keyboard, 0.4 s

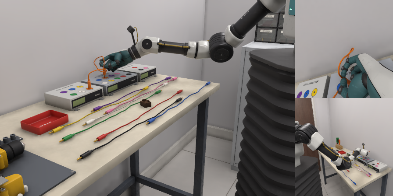R -196 300 1245, -61 46 -64, -67 13 73, 0, tips 17 37 106, 23 52 108, 7 45 63, -10 43 56, -22 42 51. Base. Camera 390, 0 33 94, 100 1 0

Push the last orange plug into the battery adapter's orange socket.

> r1 w1
